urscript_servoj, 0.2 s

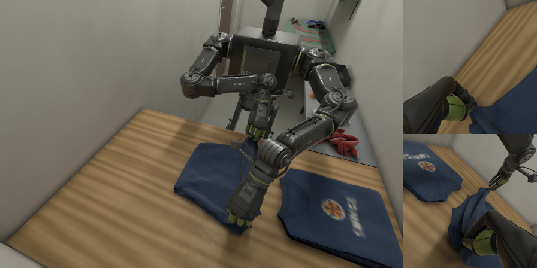R joints 79 1 -89 117 44 -103 96, 346 105 111, 0 -1 -100, 98 22 0, 0, tips 14 41 125, 17 55 125, 4 52 125, -12 48 122, -28 50 109. L joints 87 19 -91 51 77 -51 19, 704 129 112, 0 0 -100, -96 28 0, 0, tips 13 -47 123, 22 -48 125, 6 -51 126, -12 -47 122, -28 -49 109. Torso joints 363. Base. Camera 980 146 675, -66 -32 -69, -45 89 2
servoj([1.3764, 0.0121, -1.5468, 2.0400, 0.7610, -1.8018, 1.6827]) # right
rq_move(255) # right
set_thumb([0.014, 0.041, 0.125]) # right
set_index([0.017, 0.055, 0.125]) # right
set_middle([0.004, 0.052, 0.125]) # right
set_ring([-0.012, 0.048, 0.122]) # right
set_little([-0.028, 0.050, 0.109]) # right
servoj([1.5231, 0.3397, -1.5904, 0.8887, 1.3504, -0.8978, 0.3388]) # left
rq_move(255) # left
set_thumb([0.013, -0.047, 0.123]) # left
set_index([0.022, -0.048, 0.125]) # left
set_middle([0.006, -0.051, 0.126]) # left
set_ring([-0.012, -0.047, 0.122]) # left
set_little([-0.028, -0.049, 0.109]) # left
set_torso([0.363])
set_base([0.000, 0.000, 0.0000])

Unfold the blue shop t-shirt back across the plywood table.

servoj([1.4755, 0.0616, -1.5482, 2.0894, 0.8585, -1.7756, 1.7282]) # right
set_thumb([0.020, 0.076, 0.106]) # right
set_index([0.020, 0.036, 0.117]) # right
set_middle([0.005, 0.043, 0.120]) # right
set_little([-0.028, 0.049, 0.109]) # right
servoj([1.5573, 0.3102, -1.5898, 0.8934, 1.3498, -0.9352, 0.3653]) # left
set_thumb([0.019, -0.076, 0.105]) # left
set_index([0.019, -0.029, 0.116]) # left
set_middle([0.005, -0.040, 0.120]) # left
set_ring([-0.012, -0.048, 0.122]) # left
set_little([-0.027, -0.049, 0.109]) # left
set_base([0.000, 0.000, -0.0002])
